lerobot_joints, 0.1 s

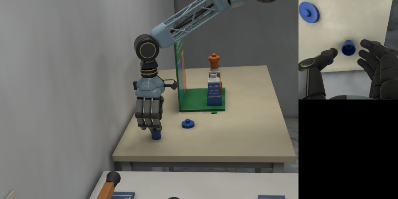R joints -22 83 25 38 -29 64 -62, 864 453 875, 0 -2 -100, -20 98 -2, 57, tips 0 -41 176, 30 40 178, 0 39 178, -30 39 178. Torso joints 660. Base. Camera 141 1547 1465, 52 -77 -36, -85 -52 -10
{"j1.pos": -22.0, "j2.pos": 82.7, "j3.pos": 25.4, "j4.pos": 37.6, "j5.pos": -29.5, "j6.pos": 64.1, "j7.pos": -62.3, "grip.pos": 37, "thumb_x.pos": 0.0, "thumb_y.pos": -41.2, "thumb_z.pos": 175.7, "index_x.pos": 30.3, "index_y.pos": 39.7, "index_z.pos": 177.6, "middle_x.pos": 0.0, "middle_y.pos": 39.1, "middle_z.pos": 178.1, "ring_x.pos": -30.3, "ring_y.pos": 39.4, "ring_z.pos": 177.6, "t1.pos": 659.9, "forward.pos": 0.0, "left.pos": 0.0, "turn_left.pos": 0.0}

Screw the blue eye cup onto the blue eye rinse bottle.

{"j1.pos": -23.0, "j2.pos": 84.5, "j3.pos": 24.6, "j4.pos": 35.7, "j5.pos": -30.0, "j6.pos": 64.3, "j7.pos": -62.0, "grip.pos": 35, "thumb_x.pos": 0.0, "thumb_y.pos": -38.8, "thumb_z.pos": 175.7, "index_x.pos": 30.3, "index_y.pos": 38.9, "index_z.pos": 177.6, "middle_x.pos": 0.0, "middle_y.pos": 36.8, "middle_z.pos": 178.1, "ring_x.pos": -30.3, "ring_y.pos": 38.7, "ring_z.pos": 177.6, "t1.pos": 659.9, "forward.pos": -0.1, "left.pos": 0.0, "turn_left.pos": 0.0}
